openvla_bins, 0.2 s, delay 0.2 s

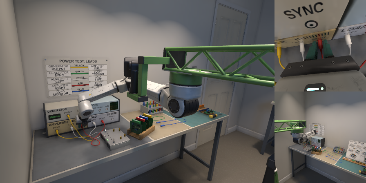R -391 238 1062, -37 60 71, 85 -10 52, 24. Base. Camera 548, 4 -97 -24

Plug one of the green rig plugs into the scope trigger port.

140 110 118 123 123 123 97 128 128 128
